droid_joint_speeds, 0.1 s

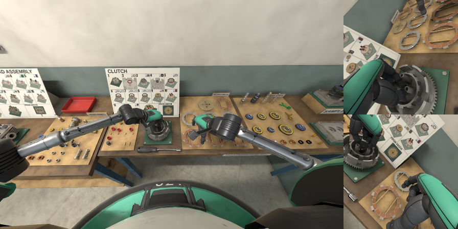R joints 11 56 -42 137 20 -72 49, 346 -141 118, 0 -1 -100, 97 23 -1, 59, tips 15 -4 125, 15 97 125, 6 44 74, -10 40 66, -21 39 60. L joints 46 46 -75 107 46 -43 17, 428 57 60, 3 -3 -100, -68 74 -4, 0, tips 15 -39 123, 16 -55 124, 7 -44 67, -10 -40 59, -21 -40 54. Torso joints 412. Base. Head -3 51. Camera 79 -4 596, 62 -3 -78, -5 -100 0

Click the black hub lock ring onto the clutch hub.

[0.00, 0.00, 0.00, 0.01, -0.01, 0.00, 0.00, 0.37, 0.000, 0.000, 0.000, 0.000, 0.000, 0.000, 0.000, 0.000, 0.000, 0.000, 0.000, 0.000, 0.000, 0.000, 0.000, 0.01, 0.00, 0.01, 0.02, 0.00, -0.03, 0.01, 1.00, 0.000, 0.000, 0.000, 0.000, 0.000, 0.000, 0.000, 0.000, 0.000, 0.000, 0.000, 0.000, 0.000, 0.000, 0.000, 0.000, 0.000, 0.000, 0.00, 0.00, 0.00]
